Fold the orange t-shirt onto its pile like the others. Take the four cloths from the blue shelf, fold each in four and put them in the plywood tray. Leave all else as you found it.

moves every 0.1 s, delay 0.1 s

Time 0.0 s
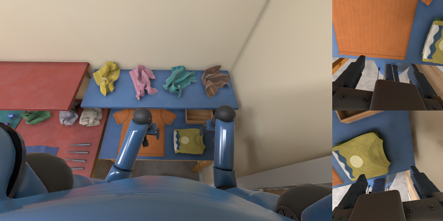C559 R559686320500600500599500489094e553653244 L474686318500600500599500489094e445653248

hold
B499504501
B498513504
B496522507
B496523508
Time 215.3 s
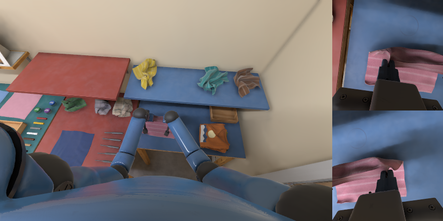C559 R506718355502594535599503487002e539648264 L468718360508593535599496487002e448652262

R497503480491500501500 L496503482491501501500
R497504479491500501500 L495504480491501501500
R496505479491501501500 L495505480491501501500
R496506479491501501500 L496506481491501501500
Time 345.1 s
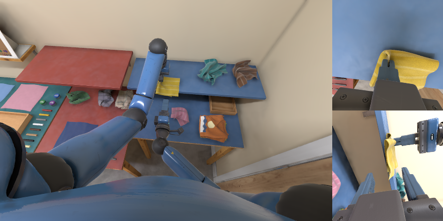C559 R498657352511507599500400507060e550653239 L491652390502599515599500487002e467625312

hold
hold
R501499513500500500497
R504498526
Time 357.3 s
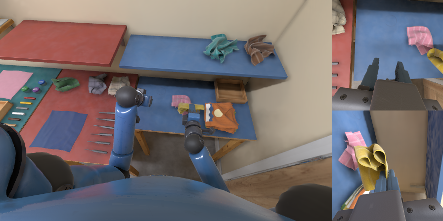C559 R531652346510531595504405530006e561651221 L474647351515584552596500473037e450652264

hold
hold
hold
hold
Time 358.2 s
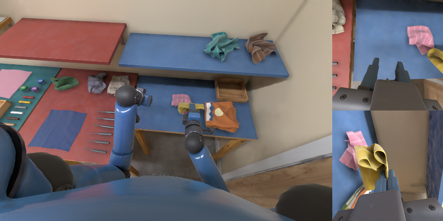C559 R533651347510531594504405531006e560652222 L474646351515584552596500473037e450652264

R525497517
R525498517499500500500
R525498517
R526498518499500500500
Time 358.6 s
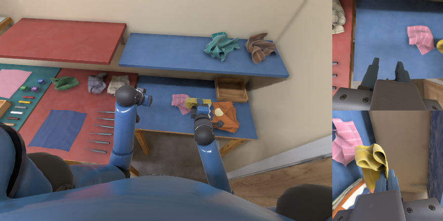C559 R542650354510532594504405532006e557652223 L474646351515584552596500473037e450652264

R527498519
R527499519
R527500519499500500500
R527500520
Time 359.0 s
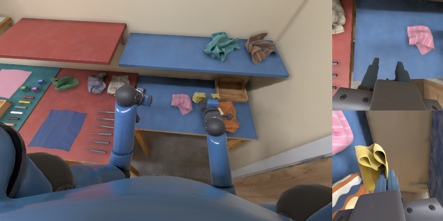C559 R556650363509533594504406533006e553653232 L474646351515584552596500473037e450652264

R528499521499501500500
R529499521
R530500522
R532501524
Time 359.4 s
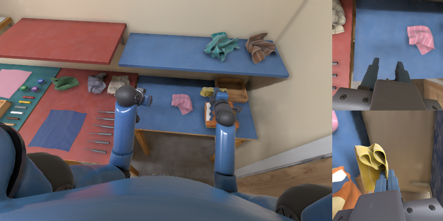C559 R567649372510534593504406534006e553653240 L474646351515584552596500473037e450652264

R535502526501500499500
R536503527
R537504528
R536504528501500500500
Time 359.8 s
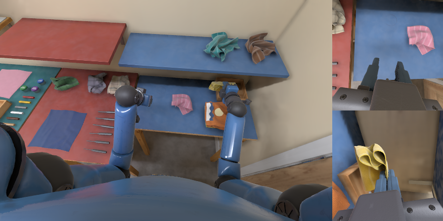C559 R585651385510533594503406533006e558651256 L474646351515584552596500473037e450652264

R534504527
R532505525
R527505523501500500500
R522505521
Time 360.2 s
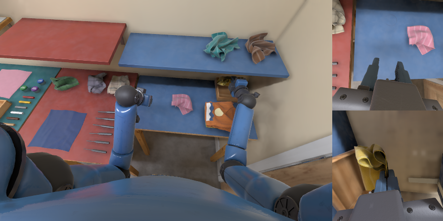C559 R599653397509532594503405531006e565647268 L474646351515584552596500473037e450652264

R518505519
R515505517
R513506515
R512506515
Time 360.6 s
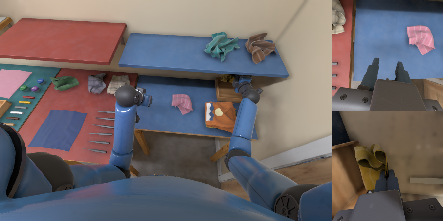C559 R606656405510531594503405531006e570643276 L474646351515584552596500473037e450652264

R511506514
R510506513
R509507512
R508507511
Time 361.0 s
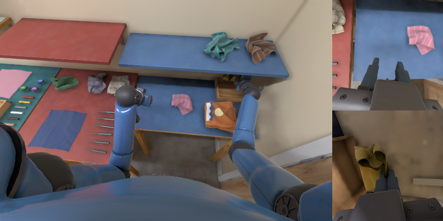C559 R611659411510531594503405531006e573638283 L474646351515584552596500473037e450652264

R505507509
R503506507500501500500
R502504504
hold
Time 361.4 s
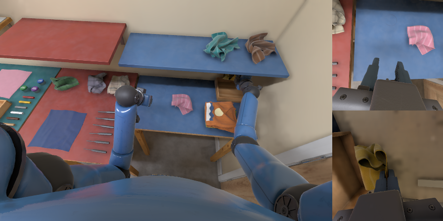C559 R613661415510531594503405531006e574636286 L474646351515584552596500473037e450652264

hold
hold
hold
L500500500
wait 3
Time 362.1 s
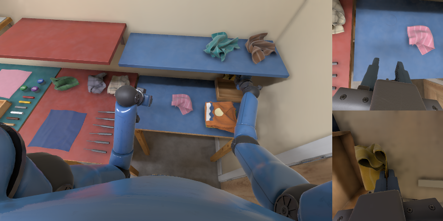C559 R613662415510531594503405531006e575635286 L474646351515584552596500473037e450652264

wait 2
R500506501
R500513502499499500500
R500515502498499500500
R500514501498500500500
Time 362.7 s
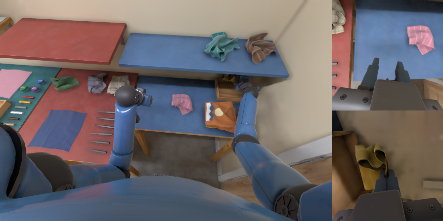C559 R613665415510532594503405532006e575635287 L474646351515584552596500473037e450652264

R500512500
R500512500498500500500
R500511500
R500510500498500500500
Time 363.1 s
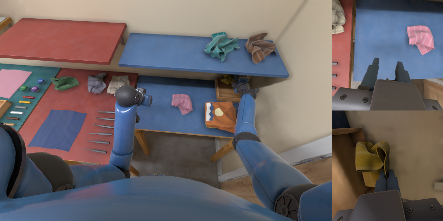C559 R613671415510535593503406535006e576633289 L474646351515584552596500473037e450652264

R500509499496500501500
R499508498493500501500
R499507495492500501500
R499506493492500501500
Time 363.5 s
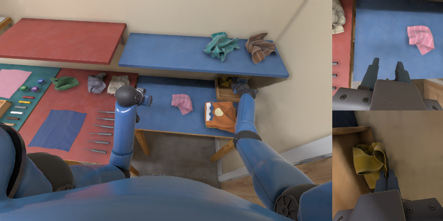C559 R612675414509543590504410543006e576632290 L474646351515584552596500473037e450652264

R499507491492500501500
R500506490492500501500
R500505489492500501500
R499503489492500500500
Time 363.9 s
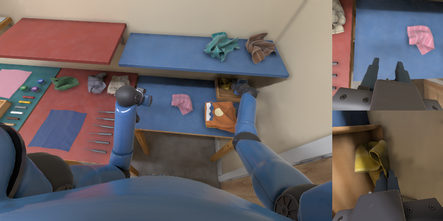C559 R612678410508554584506416554006e576634289 L474646351515584552596500473037e450652264

R499502493495500500500
hold
hold
hold
